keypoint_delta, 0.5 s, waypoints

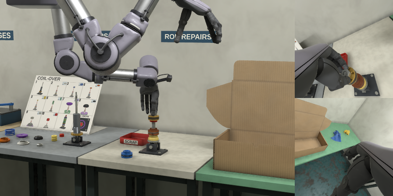R 147 23 1425, 0 100 0, 99 0 11, 96, tips 15 -12 123, 26 105 124, 5 106 125, -16 106 122, -40 102 103. L 28 332 1946, 1 100 -1, -4 -1 -100, 17, tips 14 -32 124, 22 -63 125, 5 -64 125, -12 -58 122, -30 -58 110. Base. Camera 1286, 0 14 99, 100 0 0

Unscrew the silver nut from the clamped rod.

R500500501499501500499501500 L501499500523501509467500499t500502500i500498500m500499500r500498500l500498500 B500500500
